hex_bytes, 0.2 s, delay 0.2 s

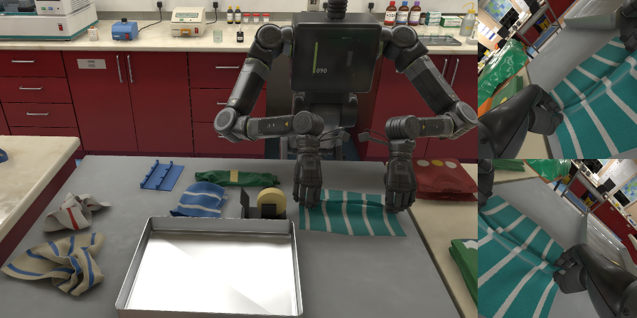R 206 696 942, 0 100 1, -6 1 -100, 0, tips 14 47 120, 21 60 125, 4 58 124, -13 55 122, -27 56 109. L 418 694 915, 0 100 0, 19 0 98, 0, tips 16 -44 122, 16 -59 125, 3 -56 125, -12 -51 122, -28 -54 110. Base. Camera 1520, 0 51 86, 100 0 0

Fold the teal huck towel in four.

7EE7C07108147F47A8FFF8008008008008008008008008008007F480080080080081F87072A8038037A2FFB800800800800800800800800800800800800800800800800800800
